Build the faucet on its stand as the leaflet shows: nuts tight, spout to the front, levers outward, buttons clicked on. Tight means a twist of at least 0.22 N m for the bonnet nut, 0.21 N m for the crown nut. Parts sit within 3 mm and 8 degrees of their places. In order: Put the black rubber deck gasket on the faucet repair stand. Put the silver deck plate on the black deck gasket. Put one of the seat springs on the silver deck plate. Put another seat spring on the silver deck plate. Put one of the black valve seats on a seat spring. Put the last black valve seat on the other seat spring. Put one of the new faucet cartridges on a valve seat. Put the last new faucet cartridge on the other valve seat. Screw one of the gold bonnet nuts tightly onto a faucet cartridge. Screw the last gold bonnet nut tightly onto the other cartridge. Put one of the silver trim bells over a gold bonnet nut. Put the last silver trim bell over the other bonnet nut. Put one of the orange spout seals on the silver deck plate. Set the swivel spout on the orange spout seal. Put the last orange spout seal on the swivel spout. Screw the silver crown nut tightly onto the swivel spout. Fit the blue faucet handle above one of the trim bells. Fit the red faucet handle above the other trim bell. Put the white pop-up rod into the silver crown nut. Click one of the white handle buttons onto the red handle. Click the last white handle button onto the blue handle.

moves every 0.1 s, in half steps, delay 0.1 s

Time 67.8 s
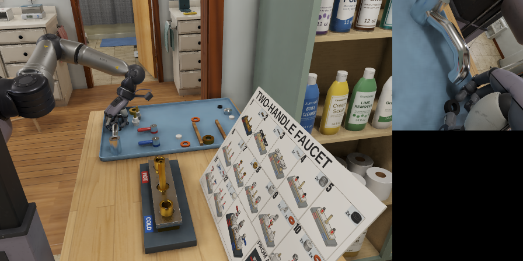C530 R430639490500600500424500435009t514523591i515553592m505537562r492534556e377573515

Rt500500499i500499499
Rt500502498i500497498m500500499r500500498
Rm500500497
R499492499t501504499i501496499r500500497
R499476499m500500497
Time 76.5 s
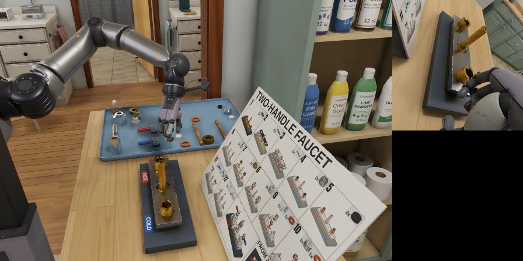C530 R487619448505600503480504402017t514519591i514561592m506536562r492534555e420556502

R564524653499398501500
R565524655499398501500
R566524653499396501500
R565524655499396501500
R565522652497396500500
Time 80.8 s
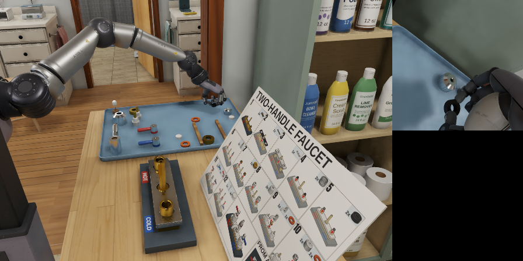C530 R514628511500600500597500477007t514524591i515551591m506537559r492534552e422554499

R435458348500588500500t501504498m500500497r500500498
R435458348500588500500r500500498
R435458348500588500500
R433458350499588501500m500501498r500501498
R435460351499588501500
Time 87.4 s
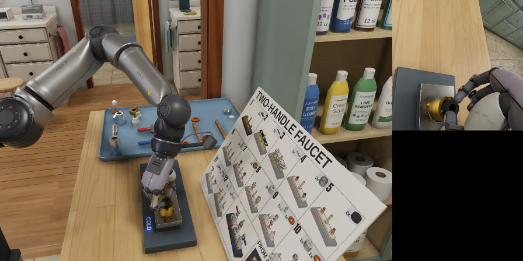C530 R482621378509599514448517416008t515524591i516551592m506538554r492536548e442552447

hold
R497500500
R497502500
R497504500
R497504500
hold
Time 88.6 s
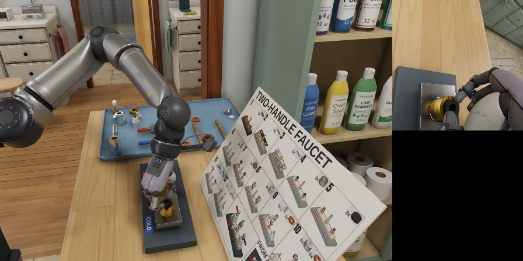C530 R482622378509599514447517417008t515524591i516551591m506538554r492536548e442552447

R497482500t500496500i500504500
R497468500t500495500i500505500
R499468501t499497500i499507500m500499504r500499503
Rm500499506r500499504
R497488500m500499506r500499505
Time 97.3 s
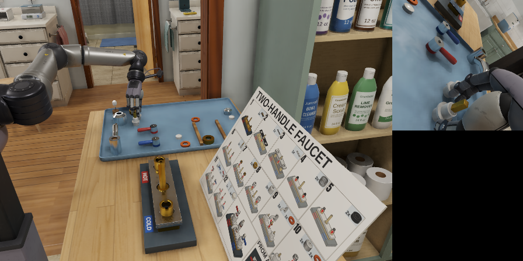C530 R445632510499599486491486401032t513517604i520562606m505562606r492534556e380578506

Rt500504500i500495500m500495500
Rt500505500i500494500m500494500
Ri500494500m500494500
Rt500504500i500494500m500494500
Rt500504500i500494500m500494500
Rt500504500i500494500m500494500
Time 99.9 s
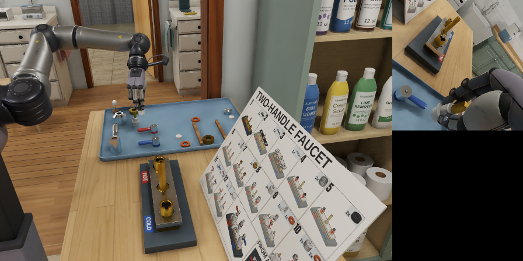C530 R459606465499599487496487401010t513525604i521547605m506549606r492536547e382561502

R545470329499494499500
R545470329499494499500
R545470329499494499500
R545470329499494499500
R545470329497494497500
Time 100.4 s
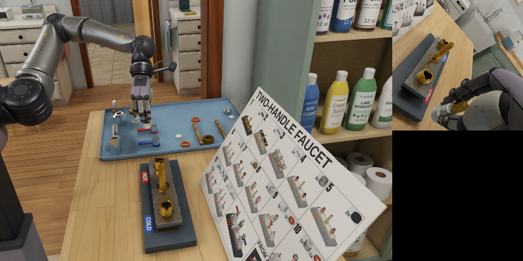C530 R468601433500599487500487401010t514525604i521547605m506549606r492536547e398552497

R545470329497494497500
R545470329496494498500
R545470329497494500500
R545472329497494500500
R545484329499494499500
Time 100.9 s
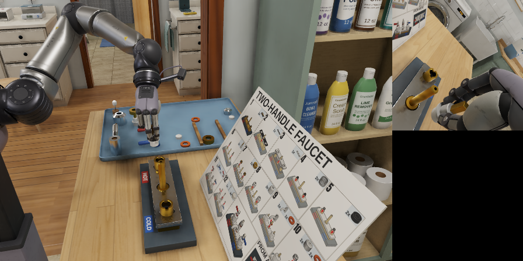C530 R476596405500599487503487401010t514525604i521547605m506549606r492536547e418543483

R543502336497494497500
R536544362496494498500
R528582394
R517598436
R509590468
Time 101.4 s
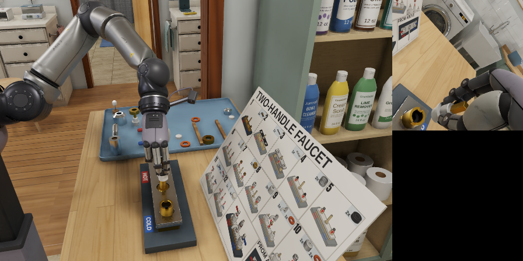C530 R483604379501599486506486401010t514525604i521547605m506549606r492536547e435542466

R503562489
hold
hold
hold
hold
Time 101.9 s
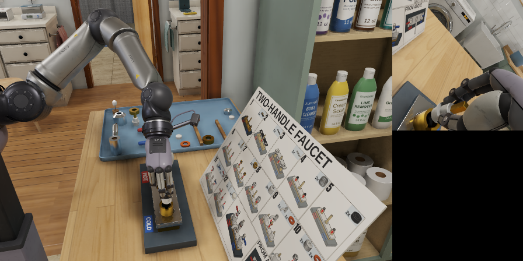C530 R484612378501599486506485401010t514525604i521547605m506549606r492536547e439545464

hold
Rt502515495
hold
R497498503
hold
R496498504
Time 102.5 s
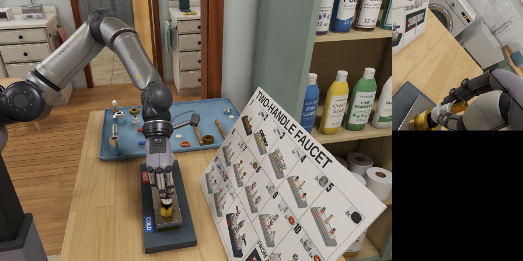C530 R484612378501599486506485401010t514525604i521547606m506549606r492536547e439545465

hold
hold
hold
R497502500504494504500
R497504497508490509500
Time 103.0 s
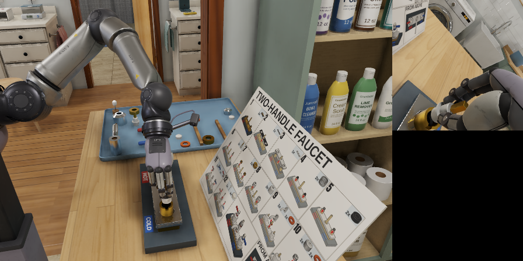C530 R483612378501599486506486401010t514525604i521547606m506549606r492536547e439545465

R497508497
R497508497
R497510500
R499510501
R499514501
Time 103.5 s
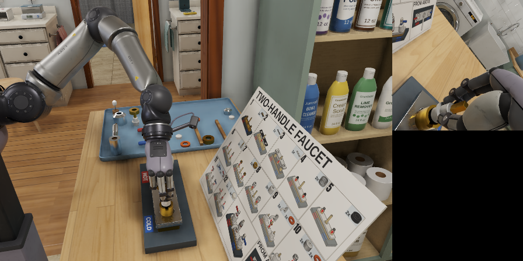C530 R483614378498599489511489401010t514525604i521547606m506549606r492536547e439544462

R499516501
R499518501
R499518501
hold
hold
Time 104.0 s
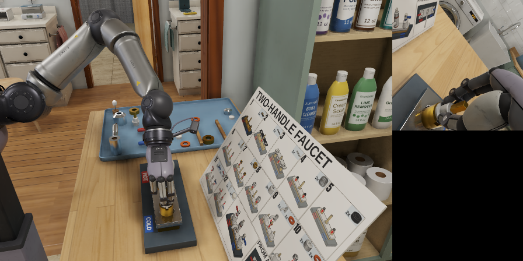C530 R483618378498599489511489401010t514525604i521547606m506549605r492536547e441545462

hold
hold
hold
Rt500511497i498495498m499494498
Rt500504499i499498499m500498499
Rt500499500i500501500m500501500
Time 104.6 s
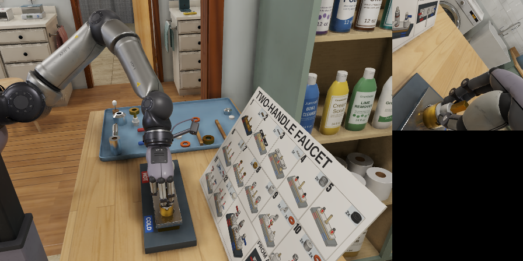C530 R483618378498599489511489401012t514525604i520548606m506550606r492536547e441545462

R496496501t500498500i500502500m500502500
R496472501t500497500i500503500m500503500
R497440503t500496500i500504500m500504500
R494398514t499490500i500513500m500511500r500499504
R487374531501502499500t499494500i500511500r500498505
R474392572503504500500t499497500r500498507
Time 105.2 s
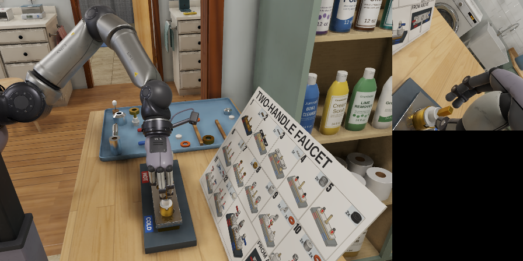C530 R483606379498599489511490401030t513516604i521559606m506560606r492535550e436541464

R462428613503506500500m499502499
R452474646504508499500r500500503e410502601
R449506660504510499500r500500502e406516607
R445524666506510500500e402526603
R444534664506510500500e401536596
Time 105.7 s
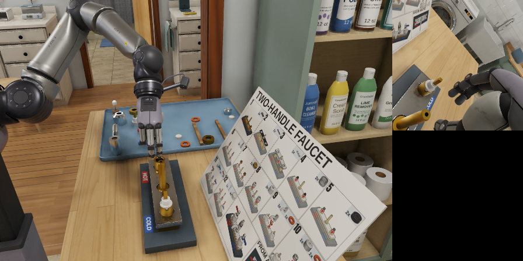C530 R475599404499600492506492401032t513517604i520562606m505562605r492534555e419541481

R443536666506510500500e395544587
R443538666506512500500e393546576
R443538666506512500500e392548563
R443538666506512500500e396548552
R444538664506510500500e399548541
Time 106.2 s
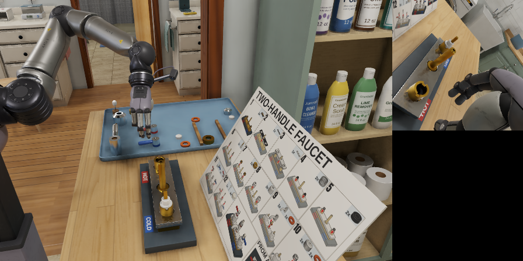C530 R465606436499600495499495400032t513517604i520562606m505562605r492534555e398549496

R445536666506510500500e405546532
R445536666506510500500
R444536667506512500500
R444538667504512499500
R444538664504512499500
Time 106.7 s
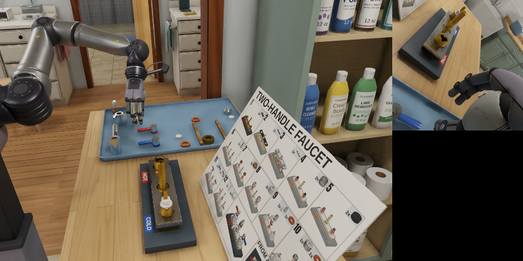C530 R455613467500600497492497400032t513517604i520562606m505562605r492534555e381558501

R444536662506510500500
R447534653506510500500
R457532628506508500500
R467528598
R480520559503504500500
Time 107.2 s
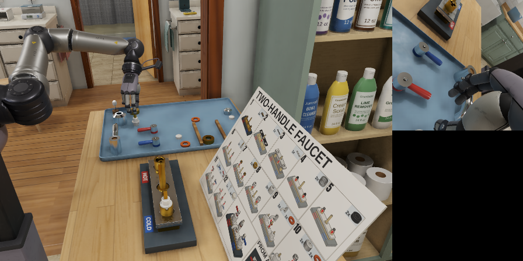C530 R446619495500600499486499401032t513517604i520562606m505562605r492534555e375564502

R489510529
hold
hold
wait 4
R499498496
hold
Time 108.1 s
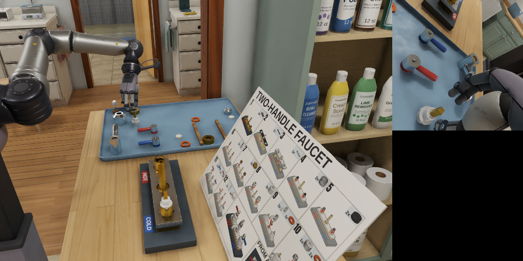C530 R445621498500600500485500401032t513517604i520562606m505562605r492534555e375565503

hold
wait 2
R500512500
R500526500
R500540500e504524507
R500544500e502528509
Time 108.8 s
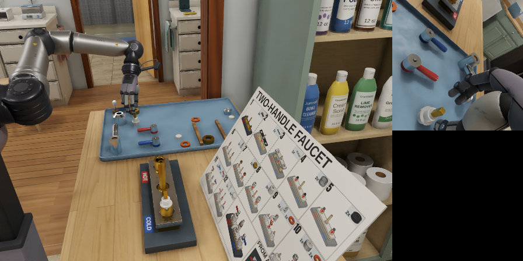C530 R445623498500600500485500401032t513517604i520562606m505562605r492534555e375567503

R499544499
R499542499
R500530497
hold
R499506499
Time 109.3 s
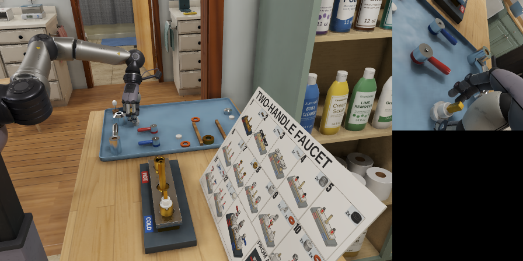C530 R445631498500600500485500401032t513517604i520562606m505562605r492534555e376571504

hold
hold
hold
Rt500505500i499494500m500496500
hold
Ri500494500m500496500
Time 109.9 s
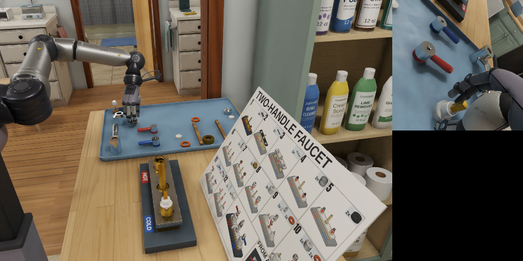C530 R445632498500600500485500401026t513520604i520558606m505559605r492534555e376571504

Rt499504500i500494499m500496500
Rt499504500i500494500m500496500
Rt500504500i500494500m500496500
Rt500504500i500495500m500496500
Rt500504500i500494500m500496500
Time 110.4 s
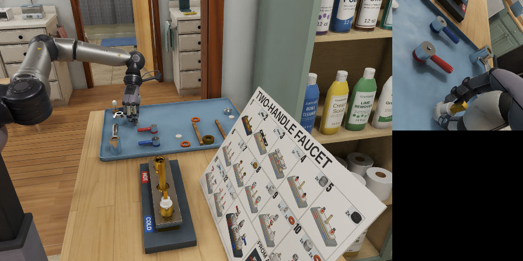C530 R445632498500600500485500401015t513525605i520550606m505553605r492534555e376571504

Rt500499500i500499499m500496500
Rm500496500
Rt500503499i499496499m501500500
Rt501511498i499494499m500499499r500500499
Rt501514496i499492498m500498498r500500497
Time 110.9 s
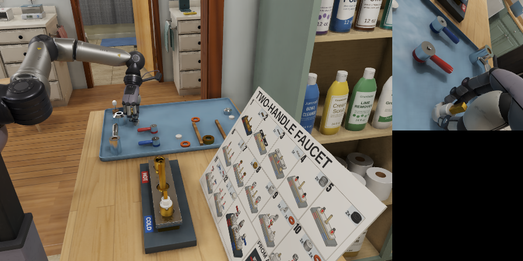C530 R445632498500600500485500401012t512524605i520548606m505551605r492534555e376571504

Rm500496498
R499490499t502512497
R499476499r500500498
R501454489501502499500i498492497r500500498
R506432473501508499500m499495498r500500498
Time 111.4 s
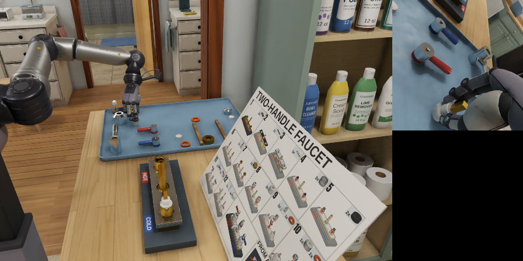C530 R445629498500600500485500401011t512526605i521548606m506551605r492534551e376570504

R520424441500522500500r500500498
R536434403500538500500t503512496r500500498
R549452369500552500500t503513496r500501498e578472499
R554464348500560500500i497492497r500501498e598476498
R556470341500564500500m500495498e614482494
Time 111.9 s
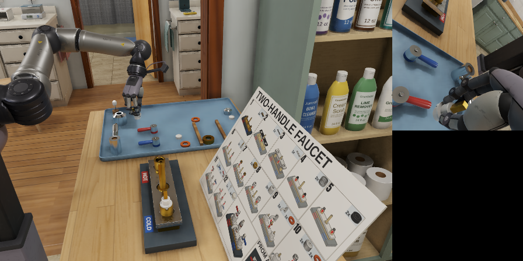C530 R452618481500600501462501407010t512527604i521548606m505551605r492535548e385563503

R556470338499564501500r500501499
R556472338499564501500t503514496i498490497m500494498
R556472338497564500500r500501499
R556472338499564499500
R554470337499564499500t502515495
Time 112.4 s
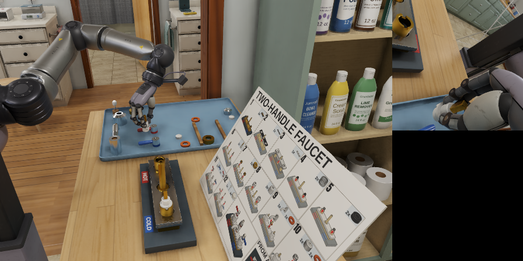C530 R463612451500600500427500431010t513526605i521547606m505550605r492536547e411559498

R554472340499562499500
R553474344499560501500
R546490366499552501500
R533514402499538501500
R517528441497524500500
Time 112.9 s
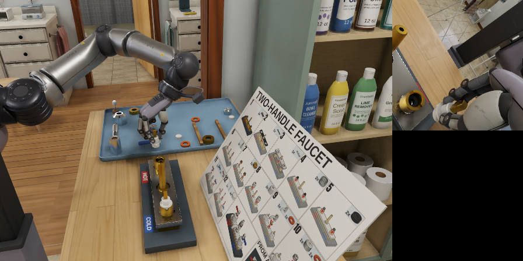C530 R474609423499600500407499463010t512527605i521547606m505550605r492536547e438561481

R507524472
R499512490499504499500
hold
hold
hold
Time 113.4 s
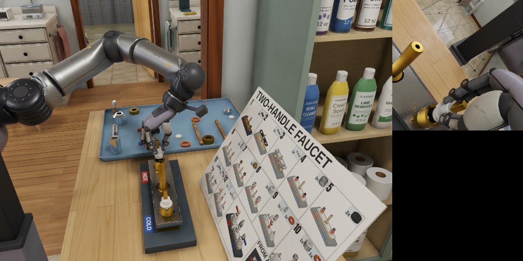C530 R475612420499600500405499467010t512527605i521547606m505550605r492536547e441562478

hold
R499498501
R499500501496502501500i497490496
R501502501491506505500
R501506501488508505500
R501508501491508505500
R499510501
R499510501
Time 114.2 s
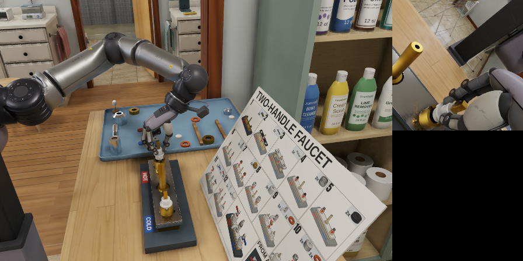C530 R475613420497600495404495471010t512526605i520547606m505550605r492536547e442564478

R499512501
R499514501
R497516500
R497518500t503514496
R497516500
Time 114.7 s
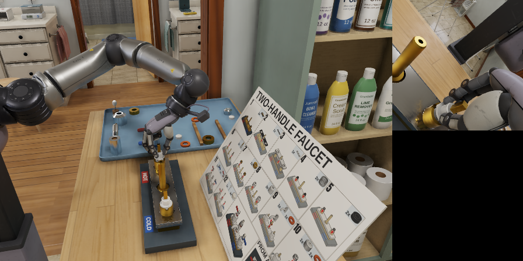C530 R475616420496600495404495472010t512526605i520547606m505550605r492536547e442565478

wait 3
Rt502511497i498492497m500496498
Rt501504499i499497499m500499499
R499502501500502500500t500499500i500501500m500501500
R499498501t500498500i500502500m500502500
R499476501t500497500i500503500m500503500
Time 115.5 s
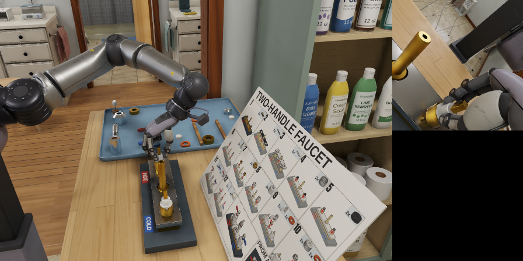C530 R475618420496600494404495472012t512525605i521549606m505551605r492536547e442565478

R500446503500496500500t500496500i500504500m500504500
R508418515500486500500t500489500i499515499m500512500r500499504
R518408532501472501500t500483500i499521499m500518500r500498505
R540442561500448503500t501487499i499517499m500514500r500498507
R557490586500428506500t501493500
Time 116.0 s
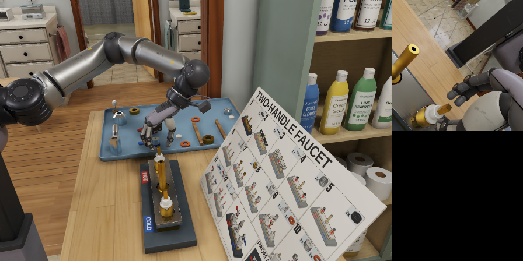C530 R478606423497600494408495461046t512510605i520568605m505569605r492534552e439562480

R569532605498414507500m501502500r500500503
R574554614497406506500r500500502
R575562615498404504500
R575564615498404504500
R577566617498404504500
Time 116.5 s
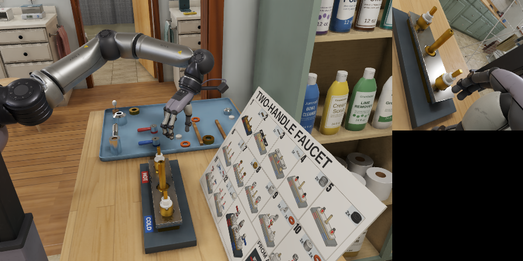C530 R490613442496600491441491420050t513508605i519571605m506570605r492534555e432564488

R577566617496404504500
R574564614496406504500
R567560607496412501500
R554552586497428500500
R541544566497446500500
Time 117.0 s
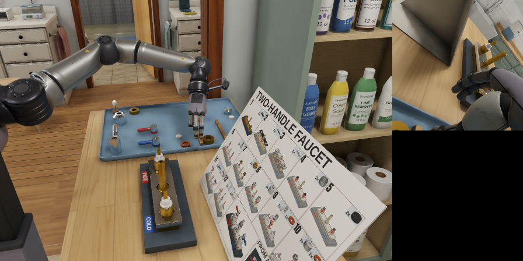C530 R505625463500599487498487401050t513508605i519571605m506570605r492534555e429571493

R524528538500466500500
R512514519
hold
hold
hold
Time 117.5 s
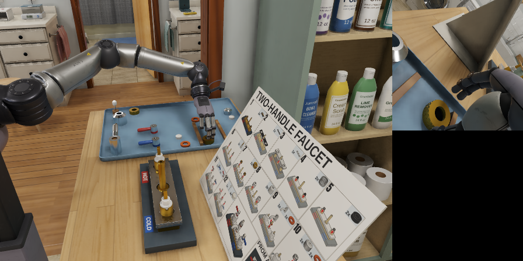C530 R509630470503599487518486402050t513508605i519571605m506570605r492534555e429572494

R499510499
R499520499
R499528499
R499530499
hold
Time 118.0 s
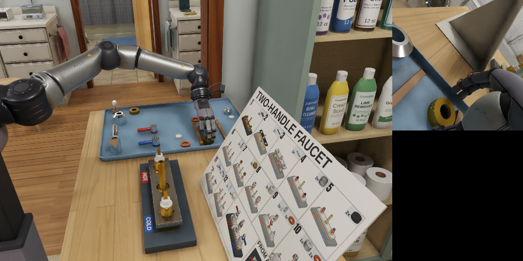C530 R509634470503599487517486402050t513508605i519571605m506570605r492534555e429574494

R499512499
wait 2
R499502499t499500499
hold
Rt500503499i500495500m500496500
R497502497504500502500t500506500m500495500
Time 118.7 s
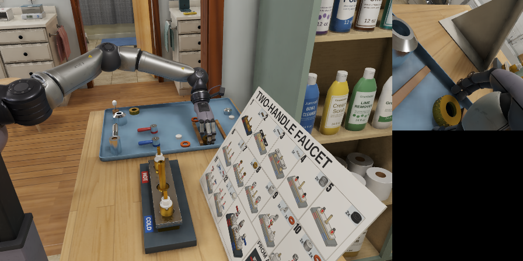C530 R509635470503599487518487402050t513508604i519571605m506570605r492534555e430575494

R497504497510500502500i500495500m500495500
R499504496515500502500i500495500m500495500
R499506493517500504500t500505500i500495500m500495500
R499504493514500503500i500495500m500495500
R499500496t500504500i500496500m500495500
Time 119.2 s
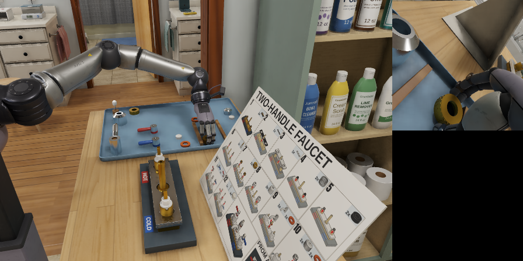C530 R509636470501600495518494402038t513512604i519563605m506563605r492534555e431572492

R497486497t500505500i500496500m500495500
R495468494t500500501i500496500m500499500
R477448472500504500500t500501500i501500500m500499500
R459434443500508500500t500509499i500498500m500496499r500500499
R436426409500512500500t501518496i499495498m499492497r500500497
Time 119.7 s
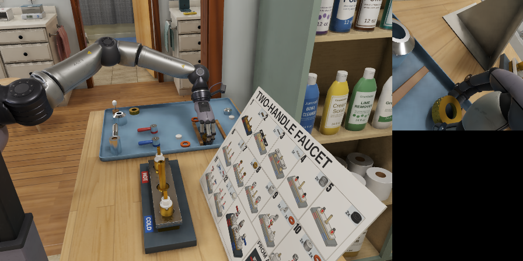C530 R508632468500600497517497402034t513513605i520560605m506560606r492534555e428567492

R420422389500514500500t502521495i499491498m499490496
R411422375499516499500
R406422370499516499500t501520495i499489497m500489496r500500498
R406422367499516499500r500500498
R404422368500516500500r500500498
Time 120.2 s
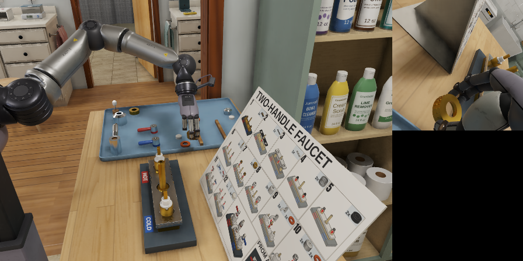C530 R493617446501600497508497400030t513516604i520559605m505559605r492534552e419554492

R407424371500516500500i499490498m500489497r500500498
R411432378500516500500
R430464402r500501498
R448496431499510501500
R471512462
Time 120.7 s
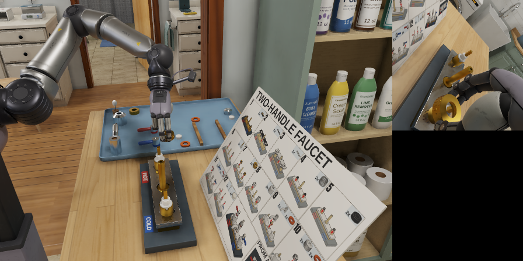C530 R478605424501600498499498400030t513516604i520559605m505558606r492534549e414545488

R484512482r500501499
hold
hold
Rt502520495r500501499
hold
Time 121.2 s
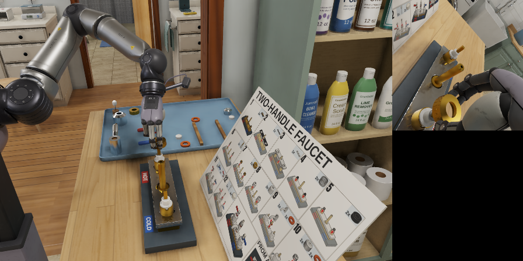C530 R475607420500600497497497400030t513516604i520559605m505558606r492536548e415545488

hold
hold
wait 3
R499504501498500507500
R500512500498500515500
R500522500498500515500
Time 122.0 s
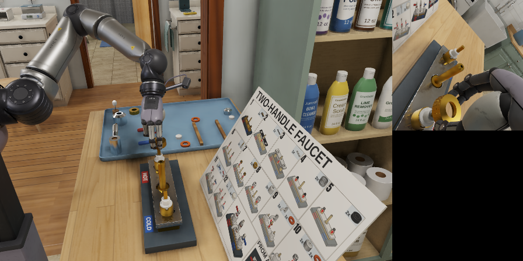C530 R475608420498600496497496400030t513516604i520559605m505558606r492536547e416546488

R499532499
R497532500
R497530500
R497526500
R497526500
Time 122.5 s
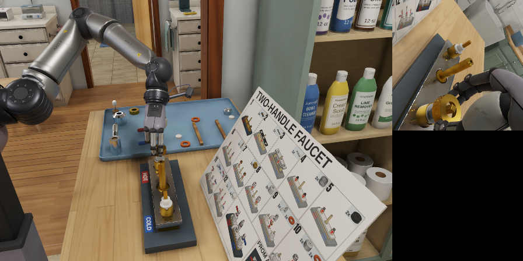C530 R475614420493600496497496400030t513516604i520559605m505558606r492536547e419548488

R497528500
R497528500500504500500
R497522500500522500500
R497512500500544500500i498489497
R499504501500564500500
